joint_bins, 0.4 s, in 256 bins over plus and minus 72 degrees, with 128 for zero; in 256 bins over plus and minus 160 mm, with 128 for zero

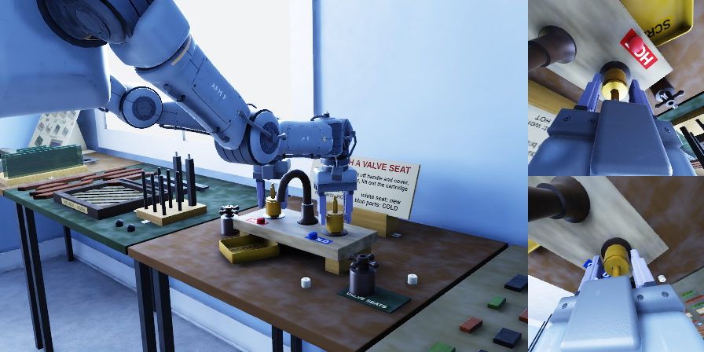R joints 44 -7 -7 44 -12 -88 -29, 644 -125 107, 0 1 -100, 78 -63 -1, 52. L joints 51 -7 -12 30 -33 -80 -103, 645 87 106, 0 0 -100, -52 86 0, 52. Torso joints 601. Base. Camera -304 -852 496, 68 70 -23, 71 -70 -4

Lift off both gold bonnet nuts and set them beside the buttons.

127 124 126 128 169 128 177 141 141 129 115 107 108 145 65 142 128 128 128 128
